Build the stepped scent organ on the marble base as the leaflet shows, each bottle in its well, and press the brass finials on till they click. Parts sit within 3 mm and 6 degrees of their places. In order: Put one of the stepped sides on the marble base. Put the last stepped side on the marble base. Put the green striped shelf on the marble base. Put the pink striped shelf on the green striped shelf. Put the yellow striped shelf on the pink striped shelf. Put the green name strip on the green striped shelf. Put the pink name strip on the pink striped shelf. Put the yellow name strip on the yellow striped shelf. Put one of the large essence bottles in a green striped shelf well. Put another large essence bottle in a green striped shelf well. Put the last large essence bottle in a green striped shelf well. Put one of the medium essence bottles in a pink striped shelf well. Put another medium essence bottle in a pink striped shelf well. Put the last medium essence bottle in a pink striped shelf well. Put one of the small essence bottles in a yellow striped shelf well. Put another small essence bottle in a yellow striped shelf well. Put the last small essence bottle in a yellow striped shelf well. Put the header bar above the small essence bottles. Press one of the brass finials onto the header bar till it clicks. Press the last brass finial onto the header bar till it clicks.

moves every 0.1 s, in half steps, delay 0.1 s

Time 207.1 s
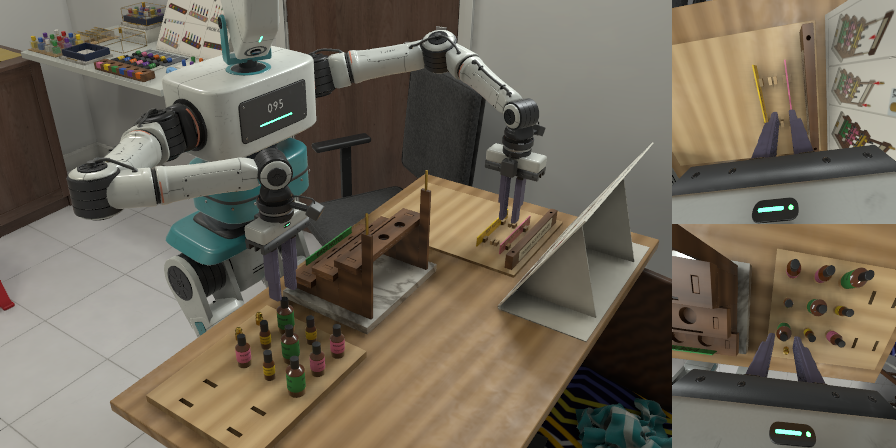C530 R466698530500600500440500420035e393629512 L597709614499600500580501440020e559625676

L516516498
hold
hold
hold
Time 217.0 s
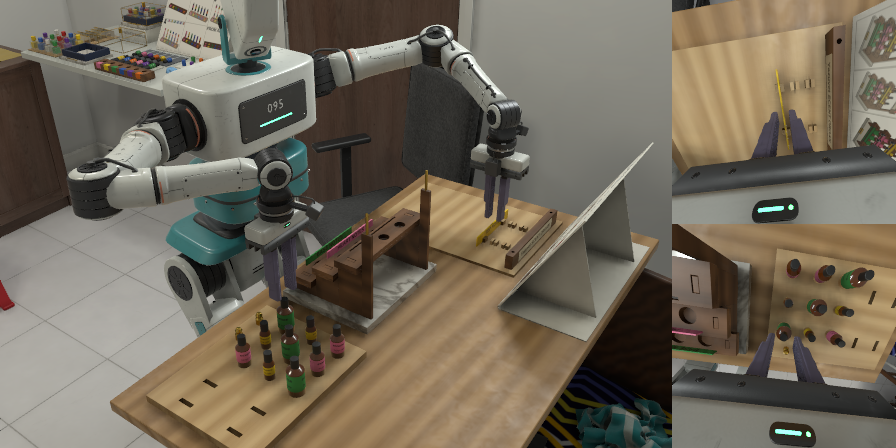C530 R466698530500600500440500420035e393629512 L589713623500600500580500440020e558624688

L498532500
L500526500
L500514500
hold
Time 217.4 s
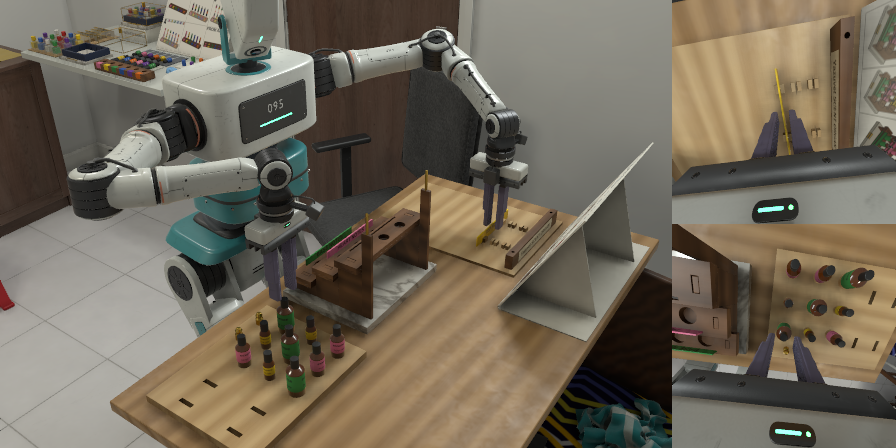C530 R466698530500600500440500420035e393629512 L589719623500600500579500439020e558627687

hold
L500500500500500500480
hold
hold
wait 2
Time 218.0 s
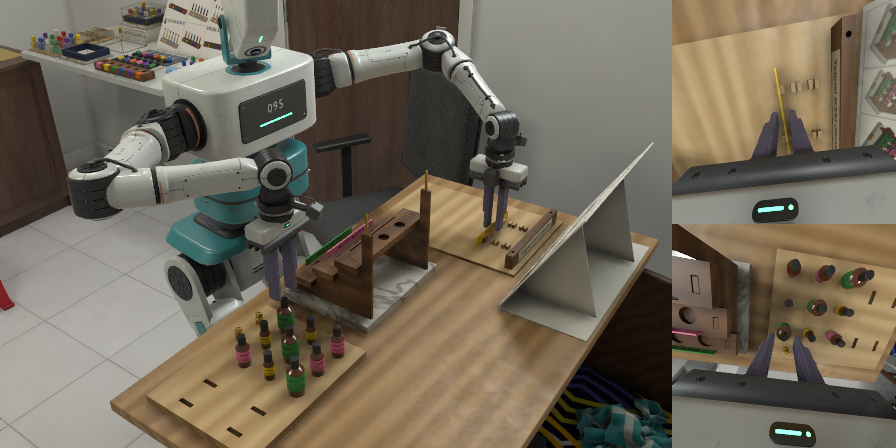C530 R466698530500600500440500420035e393629512 L589719623500600500579500439016e558627687

hold
hold
hold
L498478500
L490456495
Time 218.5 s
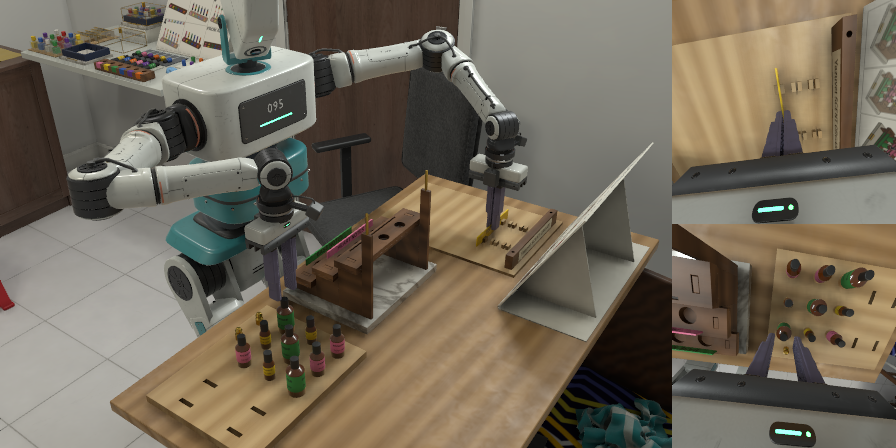C530 R466698530500600500440500420035e393629512 L589719623500600500579500439002e558627687

L467444484
L444440476
L433434471502500500500
L427432468
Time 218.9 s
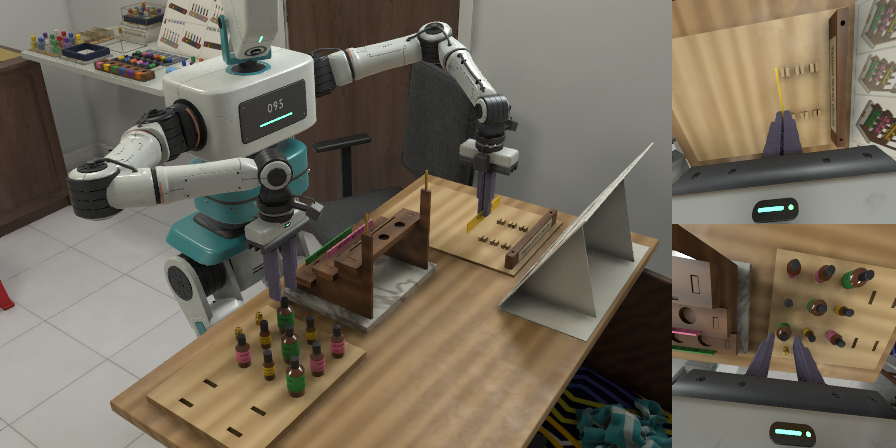C530 R466698530500600500440500420035e393629512 L580706620501600500579499439002e557622689

L425430466e490456483
L425432466502500500500e488454479
L427434468
L429438468
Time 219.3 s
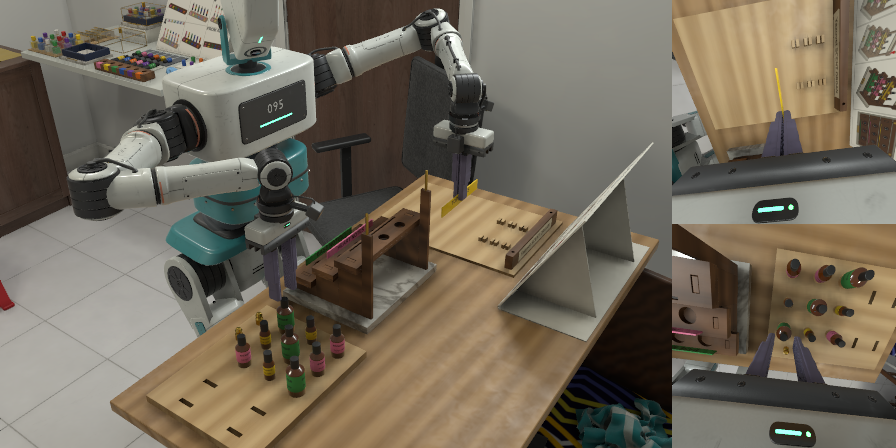C530 R466698530500600500440500420035e393630512 L563691612501600501579499439002e555613686

L437452469
L443470470
L441484453
L434494437e487476430
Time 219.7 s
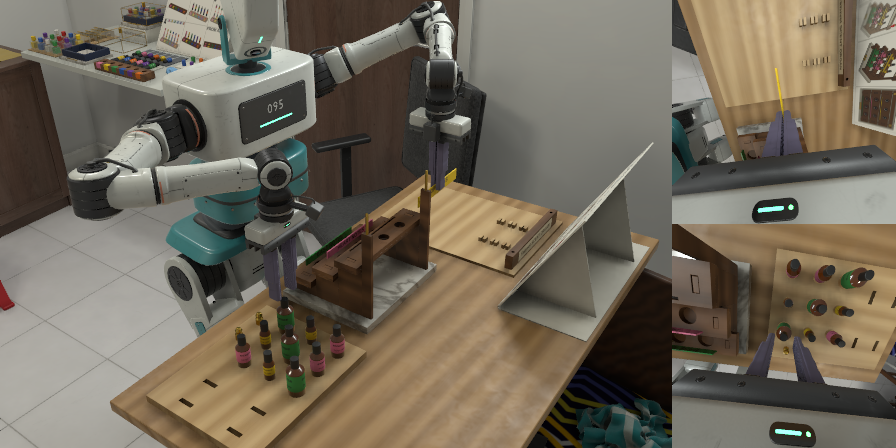C530 R466697530500600500440500420035e393630512 L549681605501600501579500439002e553607680

L429496428502500500500
L426494424
L424496423
L426496424498500500500
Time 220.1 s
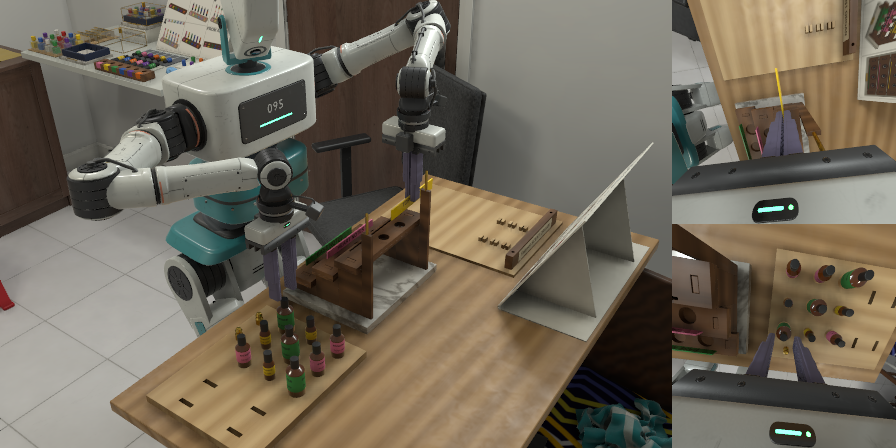C530 R466698530500600500440500420035e393629512 L533680589501600503579501439002e549602662

L428496426e461490417
L431496428
L442500439
L457506455500500500500
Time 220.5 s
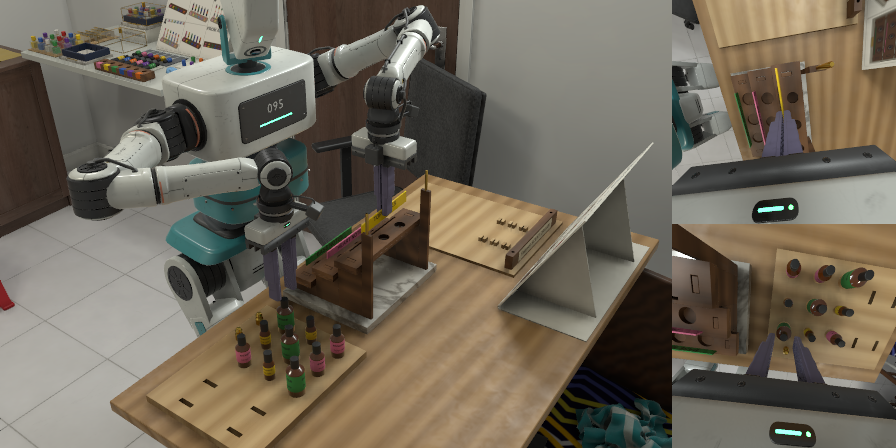C530 R466698530500600500440500420035e393629512 L517679573502600503580501439002e540601644

L475514475
L489518489
L498512498498500500500
L500504500
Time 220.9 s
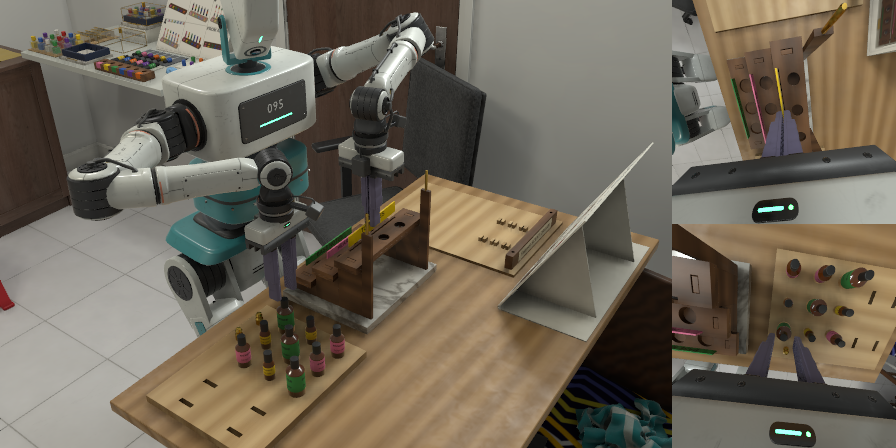C530 R466698530500600500440500420035e393629512 L512682568502600503580500439002e536603636

hold
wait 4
L502504500
L502508500
L502512500
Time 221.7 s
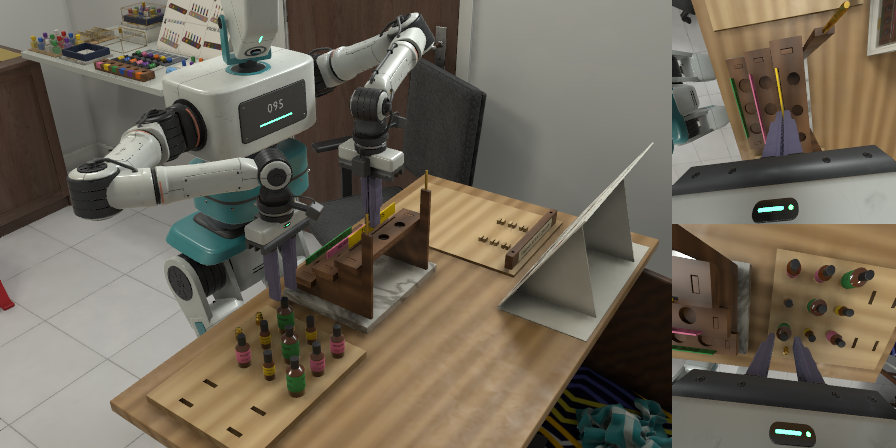C530 R466698530500600500440500420035e393630512 L512683568502600503580500440002e537603636

L502512500
L500510500
L500510500
L500512500496500502500
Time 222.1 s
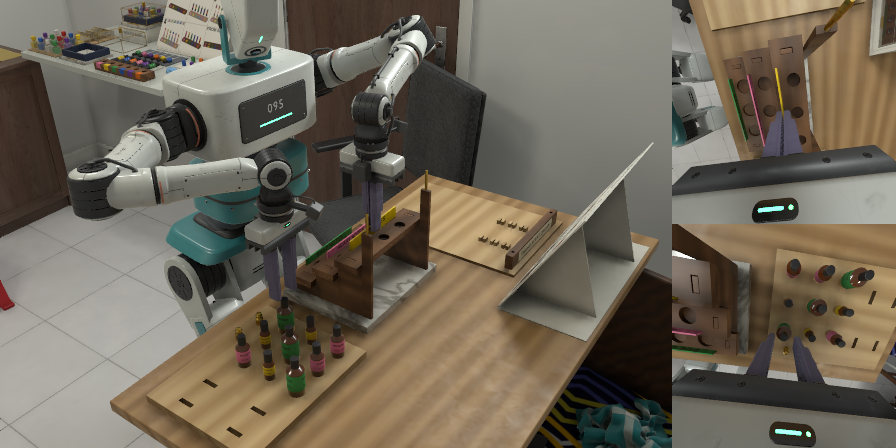C530 R466698530500600500440500420035e393630512 L512685568502600503580500440002e537604636

L500512500494500503500
L500508502
hold
hold
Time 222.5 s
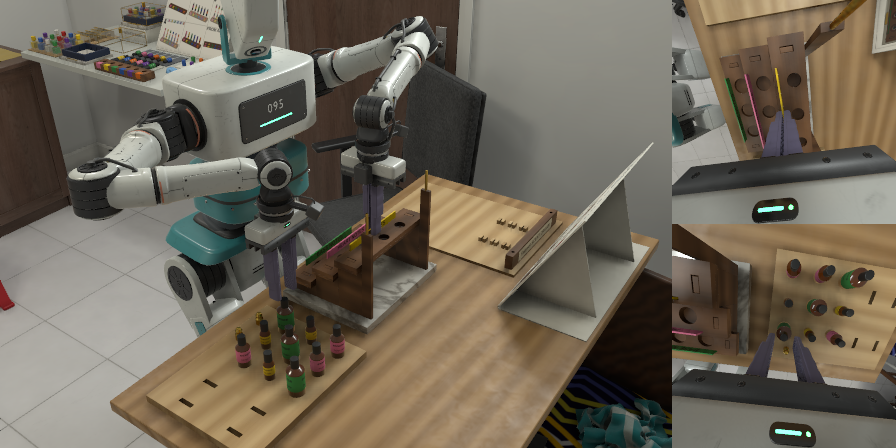C530 R466697530500600500440500420035e393629512 L512687569500600500580500440002e539605637

hold
L500502500500500500515
hold
hold
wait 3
